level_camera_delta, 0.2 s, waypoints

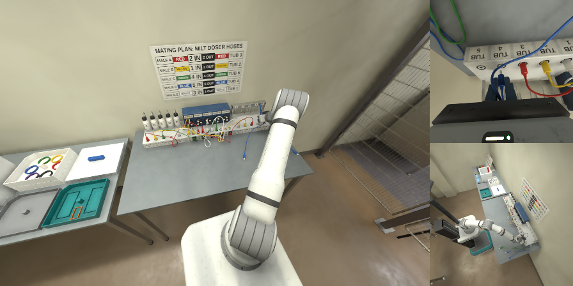R 332 650 837, -15 70 70, -98 1 -21, 14. Base. Head -17 47. Camera 747, 0 73 68, 100 0 0

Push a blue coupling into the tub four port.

R497504499500500500487 B500500500 E500499
